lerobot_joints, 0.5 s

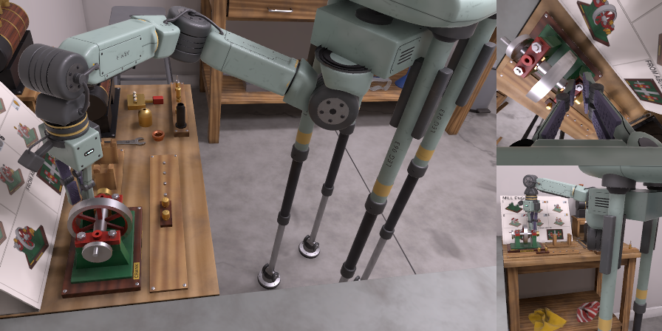R joints 56 106 -82 82 -75 100 15, 776 -130 115, 0 0 -100, 23 -97 0, 12. Torso joints 589. Base. Camera 955 425 666, -56 -51 -65, -73 68 9
{"j1.pos": 56.0, "j2.pos": 105.7, "j3.pos": -82.0, "j4.pos": 81.8, "j5.pos": -75.5, "j6.pos": 99.9, "j7.pos": 14.9, "grip.pos": 10, "t1.pos": 589.4, "forward.pos": 0.0, "left.pos": 0.0, "turn_left.pos": 0.0}

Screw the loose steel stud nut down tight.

{"j1.pos": 56.2, "j2.pos": 106.2, "j3.pos": -82.4, "j4.pos": 82.0, "j5.pos": -75.0, "j6.pos": 99.5, "j7.pos": 21.3, "grip.pos": 0, "t1.pos": 589.4, "forward.pos": -0.1, "left.pos": -0.1, "turn_left.pos": 0.0}
